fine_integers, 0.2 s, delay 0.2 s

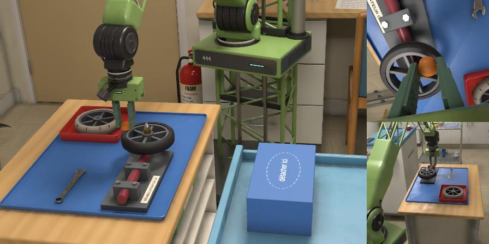R 879 76 872, 1 1 -100, 30 -95 -1, 27. Base. Camera 2040 1010 1600, -75 -49 -44, -52 85 -6
87940,7574,87213,-30964,-4768,-185,2668,0,0,0

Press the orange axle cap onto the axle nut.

82691,10321,87810,-30943,-4781,-69,0,-6,-6,-6
